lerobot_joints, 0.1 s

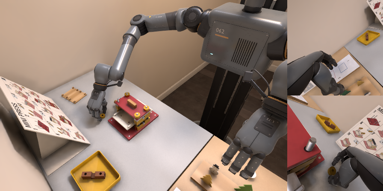R joints 36 76 -55 98 68 -35 15, 617 -351 17, 0 -1 -100, 94 35 0, 18, tips 17 22 124, 26 69 125, 6 44 75, -13 40 67. L joints 78 92 -65 115 -99 65 -133, 536 217 255, 0 -1 -100, -100 0 0, 58, tips 17 -9 124, 27 -84 125, 6 -84 125, -16 -84 121. Torso joints 672. Base. Camera 848 213 666, -50 -53 -68, -71 71 -3
{"right_j1.pos": 35.9, "right_j2.pos": 75.5, "right_j3.pos": -54.6, "right_j4.pos": 97.7, "right_j5.pos": 67.9, "right_j6.pos": -35.4, "right_j7.pos": 15.0, "right_grip.pos": 19, "right_thumb_x.pos": 16.9, "right_thumb_y.pos": 21.8, "right_thumb_z.pos": 123.6, "right_index_x.pos": 25.5, "right_index_y.pos": 68.9, "right_index_z.pos": 124.9, "right_middle_x.pos": 5.6, "right_middle_y.pos": 43.7, "right_middle_z.pos": 74.9, "right_ring_x.pos": -13.1, "right_ring_y.pos": 40.3, "right_ring_z.pos": 66.8, "left_j1.pos": 78.0, "left_j2.pos": 92.0, "left_j3.pos": -65.0, "left_j4.pos": 114.5, "left_j5.pos": -99.5, "left_j6.pos": 65.0, "left_j7.pos": -133.4, "left_grip.pos": 61, "left_thumb_x.pos": 17.2, "left_thumb_y.pos": -9.5, "left_thumb_z.pos": 123.7, "left_index_x.pos": 26.9, "left_index_y.pos": -83.9, "left_index_z.pos": 124.6, "left_middle_x.pos": 5.6, "left_middle_y.pos": -84.2, "left_middle_z.pos": 124.7, "left_ring_x.pos": -15.9, "left_ring_y.pos": -83.8, "left_ring_z.pos": 120.6, "t1.pos": 672.5, "forward.pos": 0.0, "left.pos": 0.0, "turn_left.pos": 0.0}

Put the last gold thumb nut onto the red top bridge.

{"right_j1.pos": 35.9, "right_j2.pos": 75.4, "right_j3.pos": -54.7, "right_j4.pos": 97.6, "right_j5.pos": 67.8, "right_j6.pos": -35.4, "right_j7.pos": 15.0, "right_grip.pos": 13, "right_thumb_x.pos": 16.9, "right_thumb_y.pos": 25.8, "right_thumb_z.pos": 123.6, "right_index_x.pos": 25.5, "right_index_y.pos": 63.9, "right_index_z.pos": 124.9, "right_middle_x.pos": 5.6, "right_middle_y.pos": 44.1, "right_middle_z.pos": 74.7, "right_ring_x.pos": -13.1, "right_ring_y.pos": 40.3, "right_ring_z.pos": 66.8, "left_j1.pos": 78.1, "left_j2.pos": 91.9, "left_j3.pos": -65.0, "left_j4.pos": 114.5, "left_j5.pos": -99.5, "left_j6.pos": 65.0, "left_j7.pos": -133.4, "left_grip.pos": 60, "left_thumb_x.pos": 17.4, "left_thumb_y.pos": -8.9, "left_thumb_z.pos": 123.4, "left_index_x.pos": 26.5, "left_index_y.pos": -84.1, "left_index_z.pos": 124.6, "left_middle_x.pos": 5.6, "left_middle_y.pos": -83.4, "left_middle_z.pos": 124.8, "left_ring_x.pos": -15.7, "left_ring_y.pos": -84.0, "left_ring_z.pos": 120.7, "t1.pos": 672.5, "forward.pos": 0.1, "left.pos": 0.0, "turn_left.pos": 0.0}
